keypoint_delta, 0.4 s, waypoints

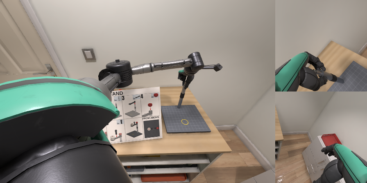R 471 204 -96, 0 100 0, 78 0 62, 96, tips 15 -12 123, 21 106 124, 4 106 125, -13 107 122, -28 104 102. L 282 378 531, -2 100 0, -25 0 -97, 14, tips 16 -32 124, 23 -60 125, 6 -62 125, -9 -40 58, -21 -40 53. Base. Head 52 36. Camera 593, -2 61 79, 100 4 0

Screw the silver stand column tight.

R500500500500501500500501500 L499500501492500523512500475t500481493i499507498m500507497r499499498l500499499 B500500500
